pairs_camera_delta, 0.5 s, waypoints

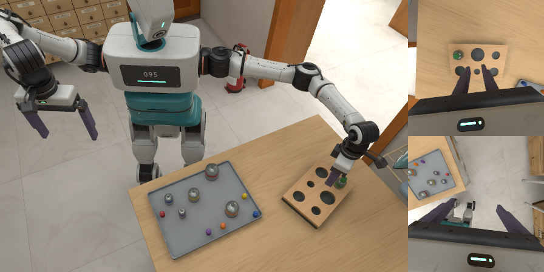R -375 -6 806, -1 61 80, -100 -4 1, 128. L 450 149 1020, 0 61 79, -61 63 -48, 34. Base. Camera 1871, 1 -61 -80

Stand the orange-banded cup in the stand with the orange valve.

L: position x=-193 y=+62 z=-27 rotation rx=+0.2 ry=-0.5 rz=+0.3 | base forward=+0 left=+0 turn_left=+0.0
